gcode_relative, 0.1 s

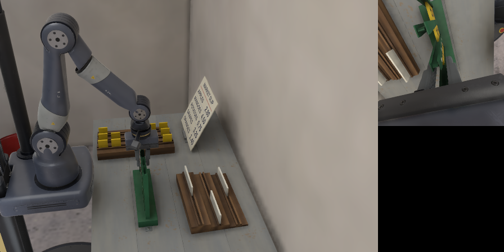R 359 -25 200, 0 0 -100, -100 0 0, 22. Base. Camera 295 -1202 1135, 16 82 -55, 98 -18 2

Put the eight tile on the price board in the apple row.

G91 G1 X-1.7 Y2.8 Z20.5
